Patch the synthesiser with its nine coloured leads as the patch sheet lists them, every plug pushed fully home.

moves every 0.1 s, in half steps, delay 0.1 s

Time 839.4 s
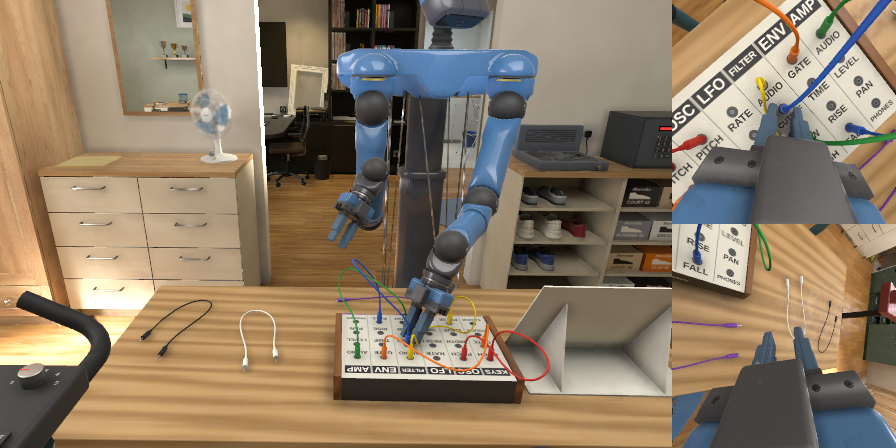C521 R496616514455572448427436475028e524628603 L539652459461587469439500579021e600597547

L500498500
L506482502
L512460507500500500507
L522432515
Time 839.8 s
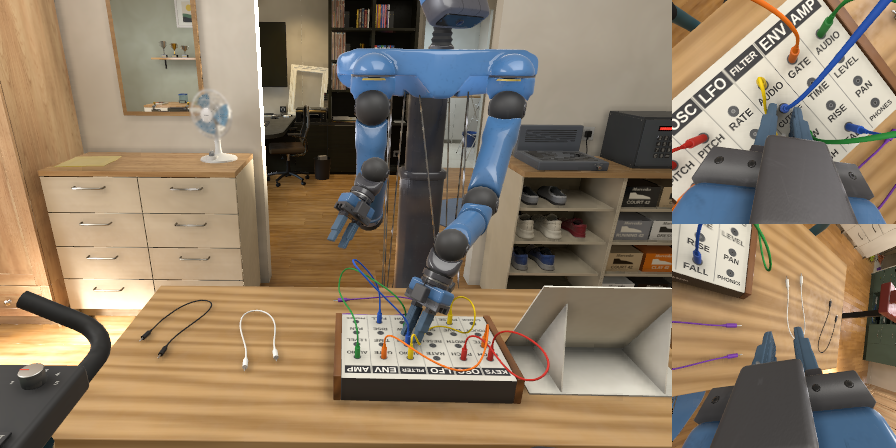C521 R496616513455572448427436475028e524628603 L539650459461587470439500579021e600598548

L531414527503498503500
L530420544512482513500
L524438561521466523500
L511464566530452533500
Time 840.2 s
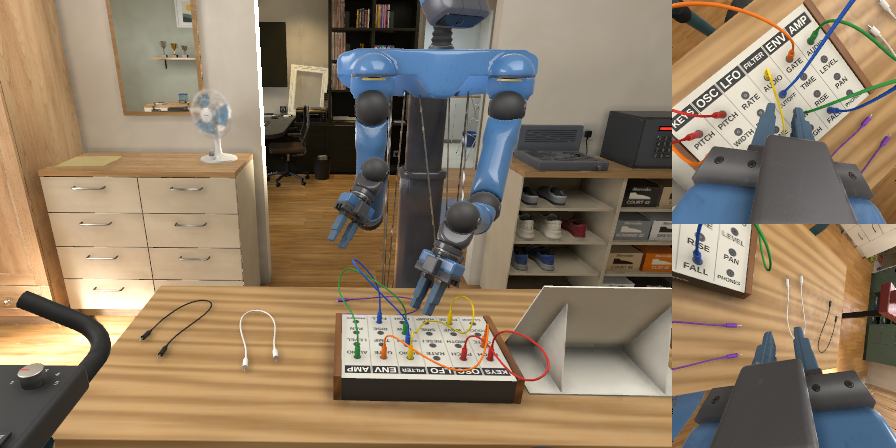C521 R496616514455572448427436475028e524628603 L545634465459586470434495575028e604603552

L502484567538444540500
L498494568545444540500
L493494568547446539500
L489498569549446540500
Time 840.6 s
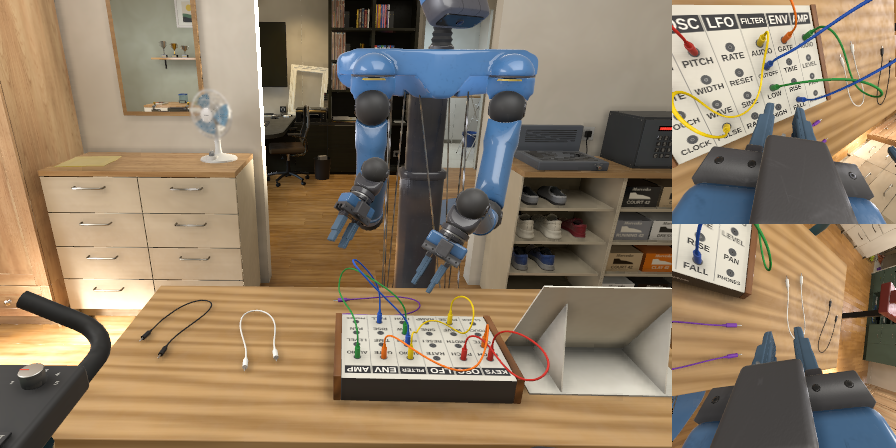C521 R496616514455572448427436475028e524628603 L546628480447581474418458539028e609612561

L482504570552448539500
L464520572555452536500
L447534572557452535500
L439544571560454534500
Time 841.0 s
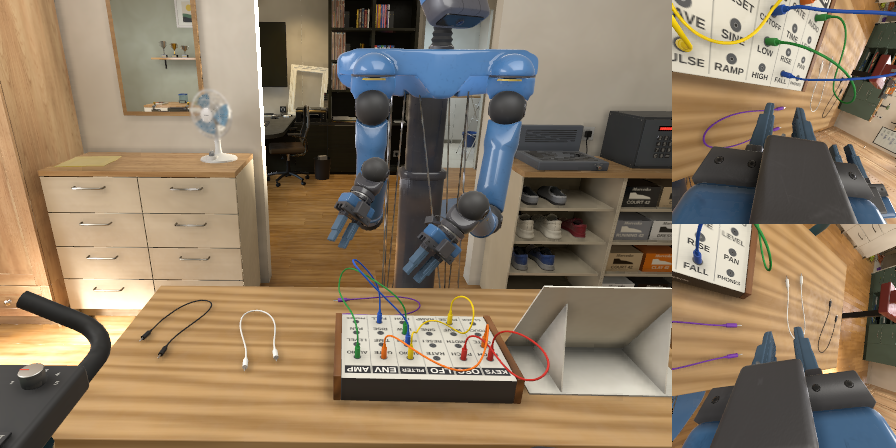C521 R496616514455572448427436475028e524628603 L541630495434572480429431485028e614619572

L441548572561454532500
L446548574561456530500
L453546574562456528500
L461544573565458527500
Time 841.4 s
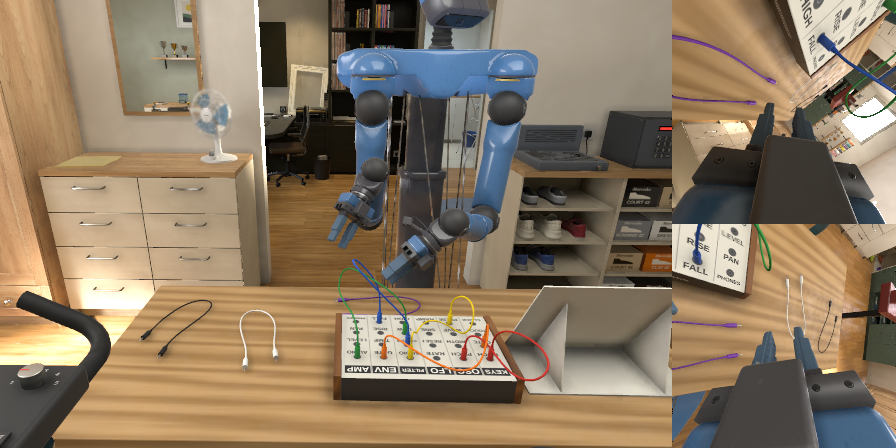C521 R496616514455572448427436475028e524628603 L528640511423563486461437433028e616623584

L468544573565460525500
L474542567564462522500
L481536561561464519500
L489526547546474513500
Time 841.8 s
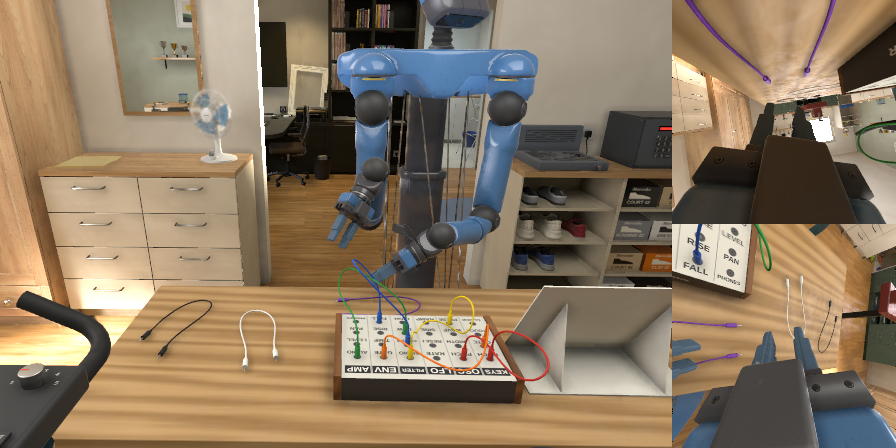C521 R496616514455572448427436475028e524628603 L521650527416554489496474403028e621626594

L492518531531484510500
L497508514516492504500
L500504504
L500500500500500500500
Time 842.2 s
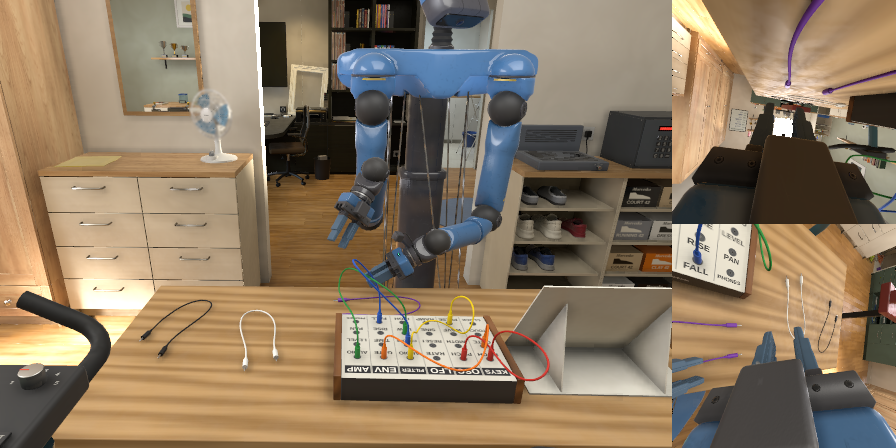C521 R496616514455572448427436475028e524628603 L519654534414550490511500401028e624627599

hold
L496502500
L480510497500498500500
L459522489500496500500
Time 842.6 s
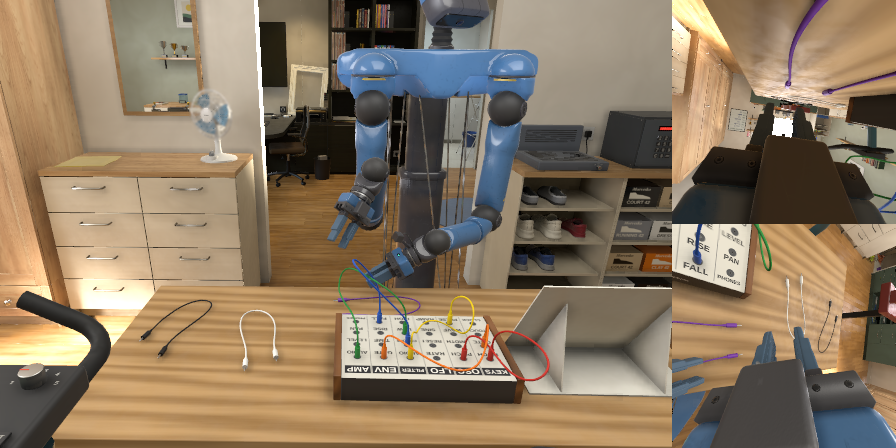C521 R496616514455572448427436475028e524628603 L519654534414550490511500401028e624627599

L435536484500494500500
L422544485500494500500
L442540491
L470534495498498499500
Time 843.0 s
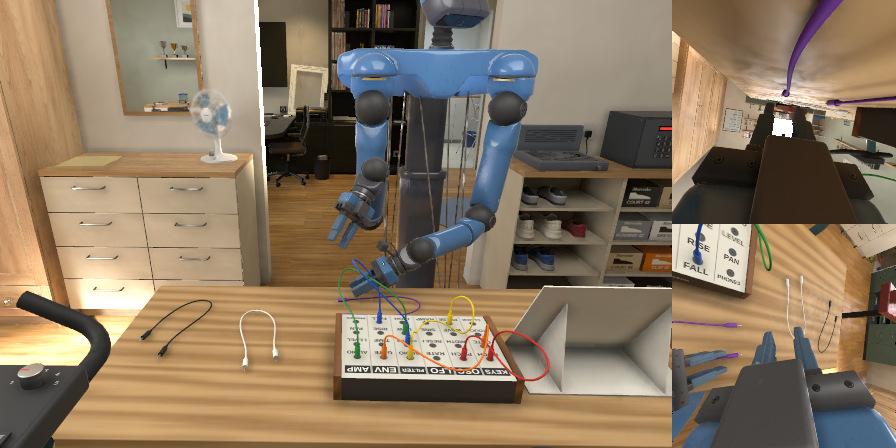C521 R496616514455572448427436475028e524628603 L506662531414550487515500401028e615625592

L492522499
L500508500
L502504501
hold
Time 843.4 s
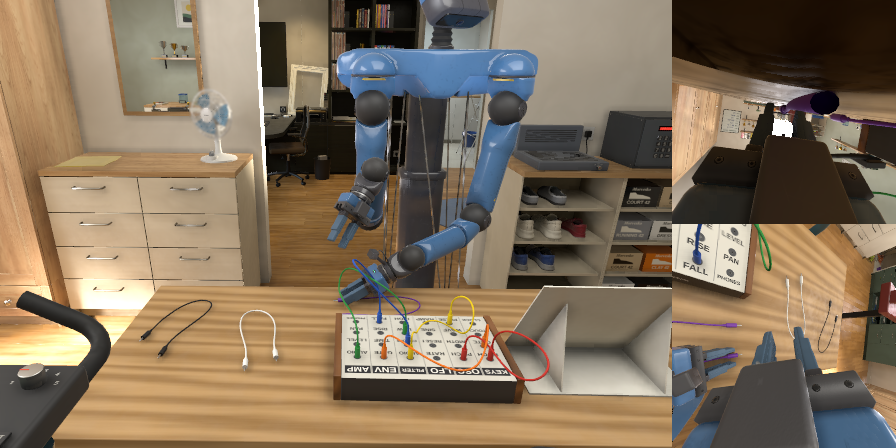C521 R496616514455572448427436475028e524628603 L501666531414550486516500401028e612624590

hold
L502504501501500498472
hold
hold
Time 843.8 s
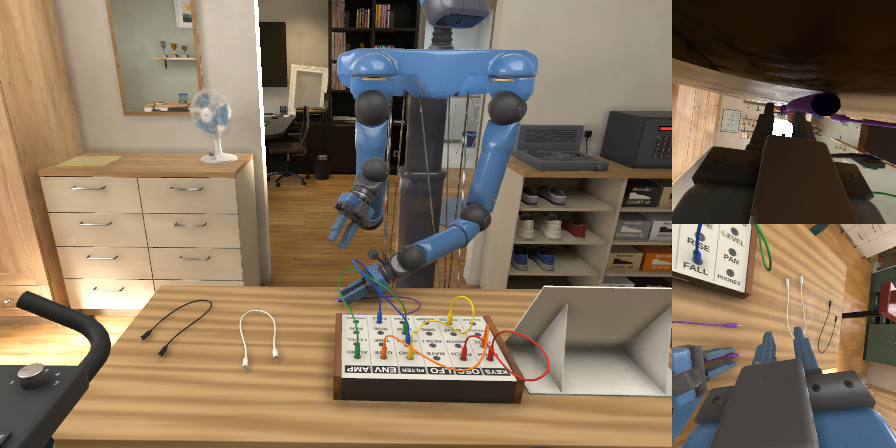C521 R496616514455572448427436475028e524628603 L501666531414550486516500401028e612624590

hold
hold
hold
hold
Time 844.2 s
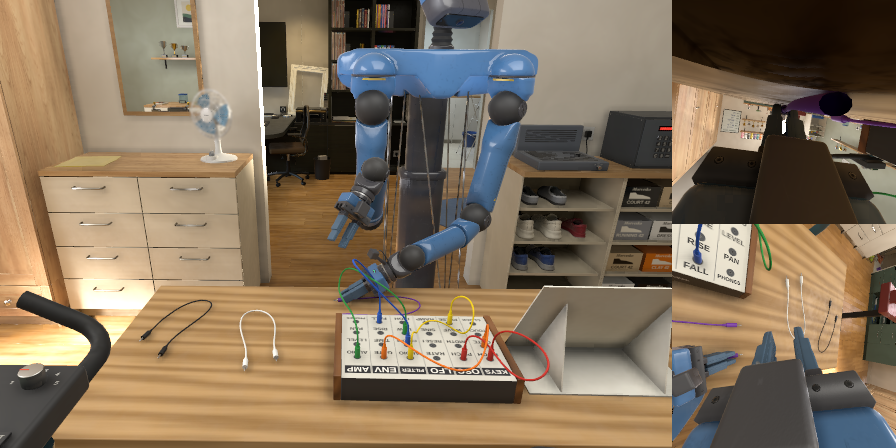C521 R496616514455572448427436475028e524628603 L502666531414550486516500401010e612624590

hold
L500484500
L501462498500502500500
L508432495504504500500
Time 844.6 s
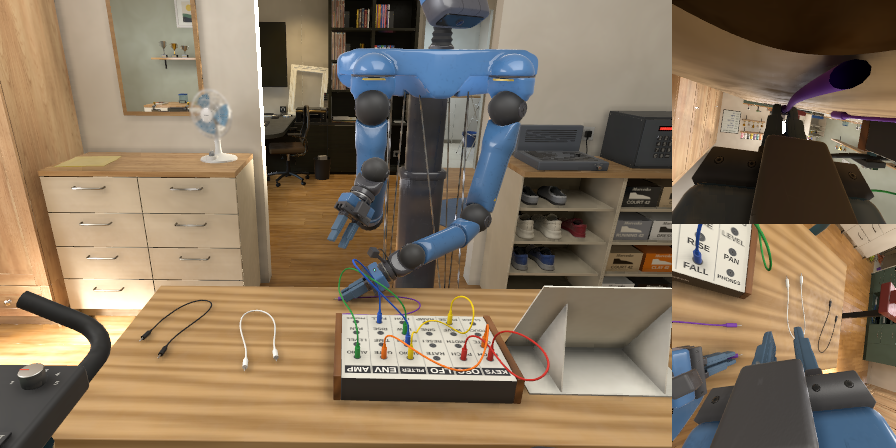C521 R496616514455572448427436475028e524628603 L502664531415550486516500401010e612624590

L526414488510508497500
L553410486515518499500
L575416484519528501500
L588420482516536502500
